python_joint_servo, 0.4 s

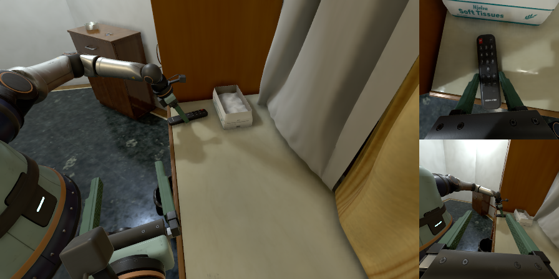R joints 36 33 -7 114 -58 80 -40, 360 -86 288, -12 99 -8, 99 13 4, 80. L joints 40 80 -46 105 -115 67 40, 467 449 16, 41 9 -91, 23 -97 0, 45. Torso joints 221. Camera 444 -310 541, 13 74 -66, 98 -18 -2
right.servo_j([0.623, 0.580, -0.118, 1.993, -1.014, 1.391, -0.706])
right.gripper.move(0.080)
left.servo_j([0.694, 1.388, -0.805, 1.835, -2.002, 1.165, 0.691])
left.gripper.move(0.045)
torso.move(0.221)

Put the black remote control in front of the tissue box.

left.servo_j([0.689, 1.390, -0.806, 1.830, -1.993, 1.153, 0.687])
left.gripper.move(0.064)
